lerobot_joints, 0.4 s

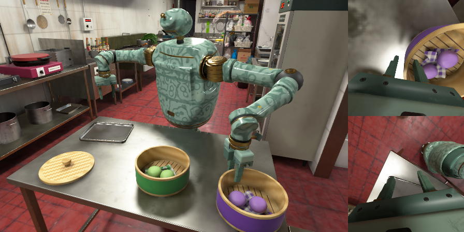R joints 87 72 -75 130 127 -116 22, 385 -302 144, 0 0 -100, -96 26 0, 60. L joints 85 98 -91 107 114 -88 7, 346 534 62, -1 -1 -100, 49 87 -1, 38. Torso joints 272. Base. Camera 908 803 554, -63 -65 -42, -72 69 1
{"right_j1.pos": 87.3, "right_j2.pos": 71.8, "right_j3.pos": -74.9, "right_j4.pos": 130.1, "right_j5.pos": 127.4, "right_j6.pos": -116.2, "right_j7.pos": 21.8, "right_grip.pos": 54, "left_j1.pos": 84.6, "left_j2.pos": 97.7, "left_j3.pos": -90.9, "left_j4.pos": 107.4, "left_j5.pos": 113.5, "left_j6.pos": -88.4, "left_j7.pos": 6.6, "left_grip.pos": 35, "t1.pos": 271.8, "forward.pos": 0.0, "left.pos": 0.0, "turn_left.pos": 0.0}

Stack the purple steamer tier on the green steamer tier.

{"right_j1.pos": 87.3, "right_j2.pos": 71.7, "right_j3.pos": -74.9, "right_j4.pos": 130.0, "right_j5.pos": 127.4, "right_j6.pos": -116.1, "right_j7.pos": 21.8, "right_grip.pos": 54, "left_j1.pos": 84.7, "left_j2.pos": 98.0, "left_j3.pos": -91.0, "left_j4.pos": 107.6, "left_j5.pos": 113.2, "left_j6.pos": -87.9, "left_j7.pos": 6.4, "left_grip.pos": 0, "t1.pos": 271.8, "forward.pos": 0.0, "left.pos": 0.0, "turn_left.pos": 0.0}
